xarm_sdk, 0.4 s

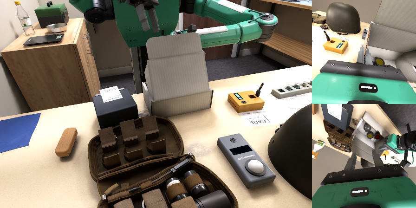R 525 -66 251, 54 12 -83, -66 68 -33, 50. L 599 81 100, 97 6 -24, 7 -100 3, 2. Base. Camera 1147 -191 406, -80 16 -58, 23 97 -5
right.set_servo_cartesian([525.1, -65.9, 251.1, -158.6, 26.5, -125.8])
right.set_gripper_position(383)
left.set_servo_cartesian([599.4, 80.7, 100.5, 173.8, -76.2, 9.8])
left.set_gripper_position(16)
base.move(0.0, 0.0, 0.0)

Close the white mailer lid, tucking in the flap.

right.set_servo_cartesian([575.8, -43.6, 275.5, -160.1, 10.9, -106.0])
left.set_servo_cartesian([599.4, 80.9, 99.7, 173.2, -76.0, 10.4])
left.set_gripper_position(0)
